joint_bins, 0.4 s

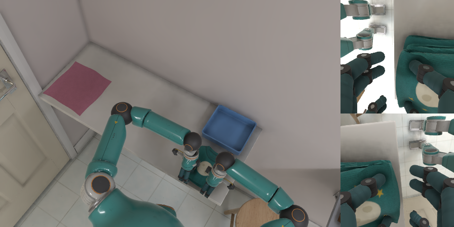R joints 98 51 -69 115 96 -87 -94, 384 -56 866, -16 8 -98, -99 1 16, 35, tips 0 -26 145, 12 26 146, -12 26 147. L joints 99 49 -69 114 97 -86 -94, 384 45 868, -17 -10 -98, 99 -1 -17, 35, tips 0 26 145, 12 -26 146, -12 -26 146. Torso joints 413. Base. Camera -110 -183 2280, 43 28 -86, 56 -83 1

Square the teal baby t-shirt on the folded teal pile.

131 129 131 129 131 126 129 208 128 96 125 128 149 128 128 149 128 131 129 130 129 131 125 129 206 128 159 125 128 108 128 128 107 128 128 128 128 128
